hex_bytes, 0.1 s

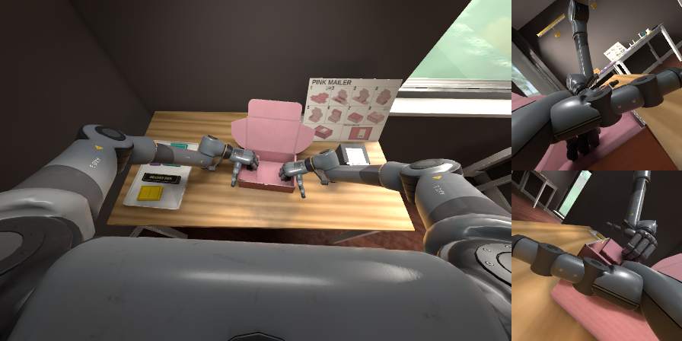R 138 741 357, -30 95 -1, -95 -30 -1, 14, tips 123 3 45, 23 32 95, 6 35 93, -12 32 90. L -8 678 378, 43 90 -6, -89 44 12, 10, tips 123 -4 48, 23 -31 92, 6 -31 92, -12 -32 90. Base. Head 3 61. Camera 1541, 0 88 48, 100 0 0

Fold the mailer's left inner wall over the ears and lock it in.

800800800800800800DEA8008008008008008008008008008008008007FB840850800800800DE88008008008007F1803800800800800800800800800800800800
